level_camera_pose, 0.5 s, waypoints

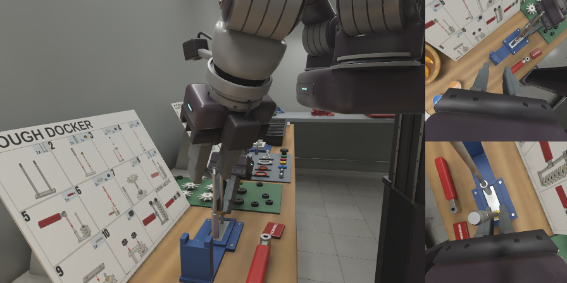R 16 273 608, -25 85 -47, -89 0 46, 17. L -6 113 378, -23 84 49, 91 1 42, 32. Base. Camera 326, 0 19 98, 100 2 0
R504568402475585453411500546017 L499528344477584549591501542032 B500500500

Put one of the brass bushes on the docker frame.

R504572402475585453411500546012
